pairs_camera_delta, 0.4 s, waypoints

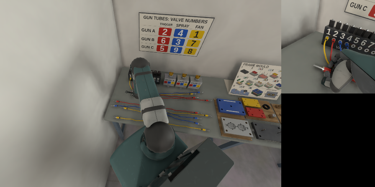R -82 -5 1168, -41 41 82, 30 -79 54, 4, tips 18 36 106, 18 67 107, 6 44 74. Base. Head -37 55. Camera 953, 0 -57 -82

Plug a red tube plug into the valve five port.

position x=+0 y=+2 z=+1 rotation rx=-0.4 ry=+0.1 rz=+0.1 grip=-2 thumb thumb_x=+0 thumb_y=+1 thumb_z=+0 index index_x=+0 index_y=-1 index_z=+0 middle middle_x=+0 middle_y=+0 middle_z=+1 | base forward=+0 left=+0 turn_left=+0.0 | head pan=+0.4 tilt=-0.3
